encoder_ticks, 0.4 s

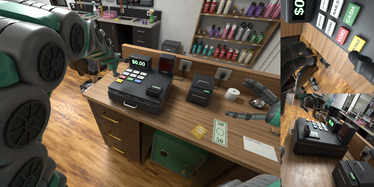R joints 72 3 28 32 23 27 -53, 364 -370 1174, 71 71 -7, 66 -62 43, 126, tips 0 -75 146, 12 74 147, -12 74 147. L joints -4 2 -6 27 28 8 -20, 678 123 1121, 69 -10 -71, -71 9 -70, 63, tips 0 41 146, 12 -39 147, -12 -39 147. Camera 33 0 1498, 74 0 -67, 0 -100 0
2870,2081,2367,2416,2306,2352,1449,126,0,-75,146,12,74,147,-12,74,147,2008,2069,1981,2356,2367,2136,1826,63,0,41,146,12,-39,147,-12,-39,147

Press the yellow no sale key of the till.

2869,2081,2367,2415,2306,2352,1449,126,0,-75,146,12,74,147,-12,74,147,2001,2076,1984,2357,2365,2124,1822,63,0,41,145,12,-39,146,-12,-39,146
